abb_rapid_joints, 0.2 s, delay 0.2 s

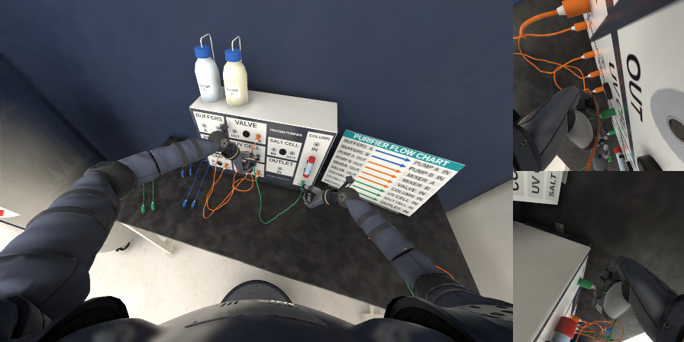R joints 11 36 -28 85 66 -45 134, 550 -201 96, 63 76 -17, -8 -16 -98, 0, tips 17 38 107, 19 51 108, 7 45 63, -10 43 56, -22 42 51. L joints 67 24 -86 70 -89 50 -45, 616 -8 203, 16 -93 -34, -2 -35 94, 0, tips 16 -37 105, 20 -53 107, 7 -45 63, -10 -42 56, -22 -41 51. Torso joints 878. Base. Head 0 52. Camera 117 3 764, 63 0 -78, 0 -100 0
T_ROB_R: MoveAbsJ [11.1,36.2,-27.5,85.3,65.9,-45.3,134.2], vmax, fine, tool0;
T_ROB_R: g_MoveTo 0.0;
T_ROB_R: Set_thumb [17.0,37.8,106.7];
T_ROB_R: Set_index [19.3,51.1,108.4];
T_ROB_R: Set_middle [6.6,44.7,62.9];
T_ROB_R: Set_ring [-10.2,42.7,56.4];
T_ROB_R: Set_little [-21.9,41.5,50.8];
T_ROB_L: MoveAbsJ [66.5,23.7,-85.7,69.6,-88.7,49.9,-45.0], vmax, fine, tool0;
T_ROB_L: g_MoveTo 0.0;
T_ROB_L: Set_thumb [16.0,-37.3,104.9];
T_ROB_L: Set_index [19.7,-52.9,106.7];
T_ROB_L: Set_middle [6.6,-45.2,62.5];
T_ROB_L: Set_ring [-10.1,-42.1,56.3];
T_ROB_L: Set_little [-21.8,-41.4,51.1];
Set_torso [878.3];
Set_base [0.0,0.0,0.0];
Set_head [0.0,51.5];

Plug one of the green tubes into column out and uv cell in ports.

T_ROB_R: MoveAbsJ [10.9,36.3,-27.5,85.4,66.0,-45.4,134.2], vmax, fine, tool0;
T_ROB_R: Set_thumb [18.1,45.8,102.3];
T_ROB_R: Set_index [20.6,42.6,102.7];
T_ROB_R: Set_ring [-10.2,43.2,55.9];
T_ROB_R: Set_little [-21.2,41.0,51.5];
T_ROB_L: MoveAbsJ [66.8,25.5,-86.3,72.6,-89.7,48.5,-43.4], vmax, fine, tool0;
T_ROB_L: Set_thumb [18.5,-44.1,102.3];
T_ROB_L: Set_index [20.9,-44.2,103.1];
T_ROB_L: Set_middle [6.6,-44.4,63.1];
T_ROB_L: Set_ring [-10.6,-41.6,56.8];
T_ROB_L: Set_little [-21.2,-40.6,51.8];
Set_base [0.7,0.0,-0.1];
